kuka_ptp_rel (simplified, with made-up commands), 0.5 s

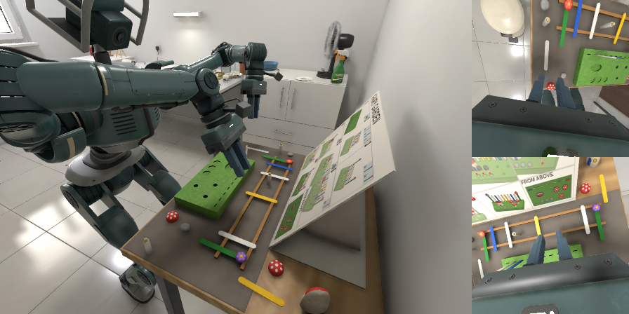R joints 121 24 -108 105 -92 73 -99, 499 -55 126, 48 0 -88, 0 -100 0, 23. L joints 130 69 -112 116 -65 83 -141, 398 261 131, 11 -25 -96, -13 -96 24, 24. Torso joints 235. Base. Camera 671 -448 432, -37 76 -54, 90 44 0

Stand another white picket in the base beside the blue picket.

R: PTP_REL {A1 -14.35, A2 -3.72, A3 0.28, A4 -39.99, A5 22.76, A6 19.53, A7 -38.61}
L: PTP_REL {A1 0.05, A2 0.02, A3 0.03, A4 0.08, A5 0.01, A6 0.03, A7 0.08}
